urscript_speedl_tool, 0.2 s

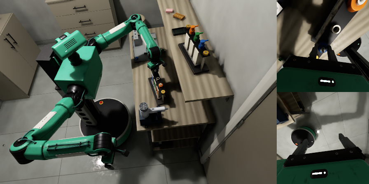R -221 919 234, 0 100 0, -11 0 -99, 110. L 26 1078 921, 0 100 1, -80 0 -59, 32. Base. Camera 1250, -8 82 56, 99 10 0

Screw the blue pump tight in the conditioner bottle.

speedl(in_tool([0.000, 0.000, 0.000, 0.00, 0.00, 0.00]), a=5) # right
rq_move(0) # right
speedl(in_tool([0.000, 0.000, 0.000, 0.01, 0.01, 0.02]), a=5) # left
rq_move(155) # left
set_base([0.000, 0.000, 0.00])
